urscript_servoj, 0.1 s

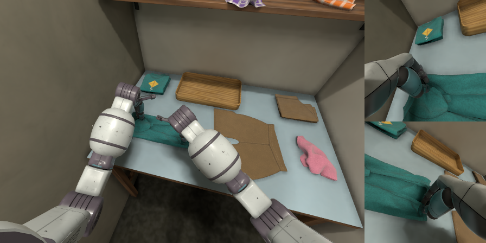R joints 32 11 -44 105 -2 -102 64, 581 24 835, -15 6 -99, 91 -37 -16, 0, tips 21 50 151, 30 69 153, 6 71 153. L joints 29 16 -9 96 4 -87 30, 702 279 840, -13 -5 -99, -92 -37 14, 5, tips 21 -46 152, 30 -71 154, 6 -72 154. Torso joints 554. Base. Camera 123 6 1529, 63 5 -78, 8 -100 0
servoj([0.5580, 0.1889, -0.7640, 1.8330, -0.0409, -1.7747, 1.1157]) # right
rq_move(255) # right
set_thumb([0.021, 0.050, 0.151]) # right
set_index([0.030, 0.069, 0.153]) # right
set_middle([0.006, 0.071, 0.153]) # right
servoj([0.5121, 0.2771, -0.1597, 1.6732, 0.0688, -1.5264, 0.5308]) # left
rq_move(244) # left
set_thumb([0.021, -0.046, 0.152]) # left
set_index([0.030, -0.071, 0.154]) # left
set_middle([0.006, -0.072, 0.154]) # left
set_torso([0.554])
set_base([0.000, 0.000, 0.0000])

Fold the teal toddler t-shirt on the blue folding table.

servoj([0.5591, 0.1898, -0.7620, 1.8334, -0.0394, -1.7747, 1.1139]) # right
rq_move(224) # right
set_thumb([0.021, 0.041, 0.153]) # right
set_index([0.030, 0.076, 0.155]) # right
set_middle([0.006, 0.075, 0.154]) # right
servoj([0.5143, 0.2771, -0.1595, 1.6724, 0.0692, -1.5273, 0.5302]) # left
rq_move(222) # left
set_thumb([0.021, -0.040, 0.153]) # left
set_index([0.030, -0.075, 0.154]) # left
set_middle([0.006, -0.075, 0.154]) # left
